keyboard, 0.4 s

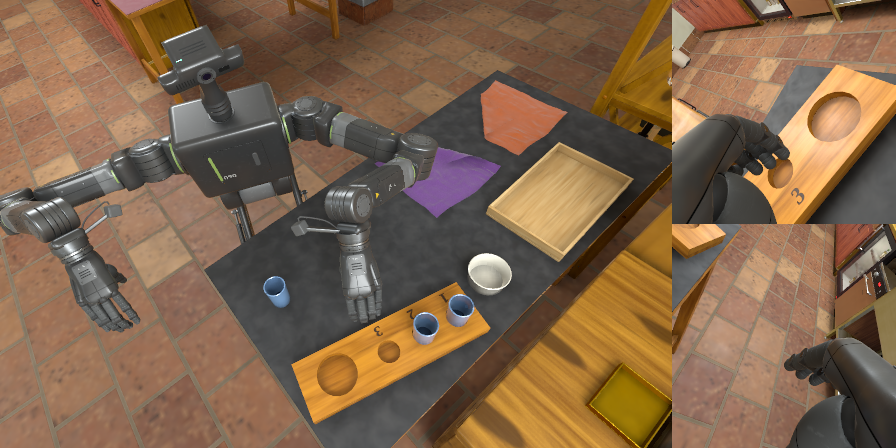R -539 714 338, 0 100 0, 50 0 -86, 96, tips 15 -12 123, 21 106 124, 4 106 125, -13 107 122, -28 104 102. L -37 752 335, 0 100 0, -11 0 99, 69, tips 15 -5 124, 21 -89 126, 4 -88 125, -12 -89 122, -27 -91 109. Base. Camera 892, -9 81 58, 99 10 0

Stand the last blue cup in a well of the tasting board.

L> a90 f1 w29 x1
